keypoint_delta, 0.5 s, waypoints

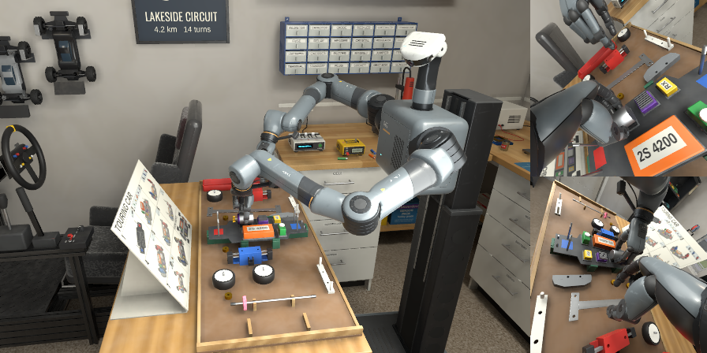R 3 602 1308, 0 100 0, -49 0 -87, 23, tips 17 19 124, 26 74 125, 6 44 75, -13 40 66. L -61 662 1135, -1 99 -10, 14 -10 -99, 29, tips 16 -24 123, 26 -70 124, 6 -70 124, -14 -42 56. Base. Camera 737, 0 41 91, 100 -1 0

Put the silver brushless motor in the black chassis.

R499500500503500504499500496t500500500i500500500m500500500r500501499 L503500499500502514502499484t504468489i499515496m500514495r500500500 B500500500
